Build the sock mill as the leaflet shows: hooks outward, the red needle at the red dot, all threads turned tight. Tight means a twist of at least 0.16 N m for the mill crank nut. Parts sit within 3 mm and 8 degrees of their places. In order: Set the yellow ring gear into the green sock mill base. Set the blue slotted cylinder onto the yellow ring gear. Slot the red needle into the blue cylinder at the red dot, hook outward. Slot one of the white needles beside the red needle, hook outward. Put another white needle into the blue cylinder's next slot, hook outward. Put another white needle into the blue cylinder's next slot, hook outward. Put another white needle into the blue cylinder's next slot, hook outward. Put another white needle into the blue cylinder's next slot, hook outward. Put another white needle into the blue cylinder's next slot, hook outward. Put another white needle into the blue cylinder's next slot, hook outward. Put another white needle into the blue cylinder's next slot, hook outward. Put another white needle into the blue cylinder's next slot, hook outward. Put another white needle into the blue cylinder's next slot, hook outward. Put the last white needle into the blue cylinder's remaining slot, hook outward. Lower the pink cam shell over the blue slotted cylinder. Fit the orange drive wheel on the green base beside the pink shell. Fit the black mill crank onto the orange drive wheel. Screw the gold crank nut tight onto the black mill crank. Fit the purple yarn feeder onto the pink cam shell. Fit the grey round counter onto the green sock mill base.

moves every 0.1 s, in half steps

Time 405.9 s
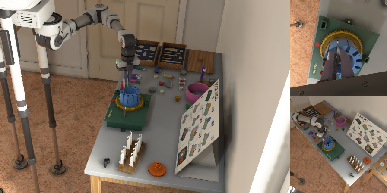C536 R489775662500600499593500537009e446718742

hold
R500488500
R500466500
R500452487500496500500
R503450463500488500500
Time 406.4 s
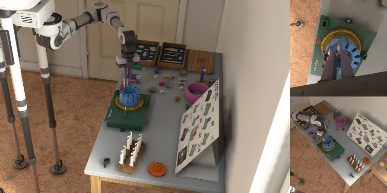C536 R489769661500600499592500538009e447715741

R507466430500478500505
R511494401500470503500
R511514383500464503503
R511522380500462500500e578504406
R511524383500462497500
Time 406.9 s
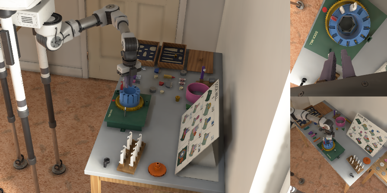C536 R491767638499600500580501560013e466711721

R511526383498462499500
R512524381500464500500
R511524380500464500500
R511524380498462499500
R512524381498462499500
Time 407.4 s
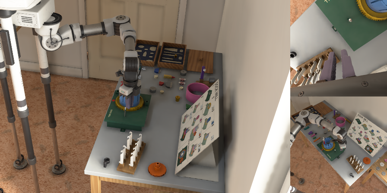C536 R495773606500600500555500584012e480712691

R511526386500464500503
R511528391500466500500
R509530413498472499500e506524413
R506530447498482499500
R505524475498492499500
